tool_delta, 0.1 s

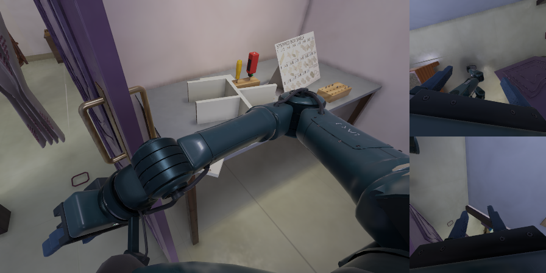R -210 322 115, -75 63 -18, -45 -70 -55, 44. L -442 224 -160, -10 100 0, -6 -1 100, 110. Base. Head -22 42. Camera 579, 0 67 74, 100 0 0

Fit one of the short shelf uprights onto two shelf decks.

R496482484493504532500 L500500500500500500500 B500500500
